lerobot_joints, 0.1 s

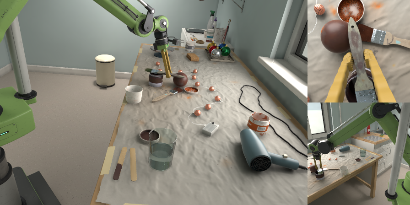R joints -80 41 124 -14 78 -129, 257 838 80, 26 16 -95, 50 -87 -1, 20. Torso joints 177. Camera 1029 -35 530, -62 62 -48, 68 73 7
{"j1.pos": -79.8, "j2.pos": 40.8, "j3.pos": 123.6, "j4.pos": -14.4, "j5.pos": 78.2, "j6.pos": -128.8, "grip.pos": 21, "t1.pos": 177.5}

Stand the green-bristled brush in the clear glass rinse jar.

{"j1.pos": -79.6, "j2.pos": 38.6, "j3.pos": 121.7, "j4.pos": -15.4, "j5.pos": 77.8, "j6.pos": -127.9, "grip.pos": 13, "t1.pos": 177.6}
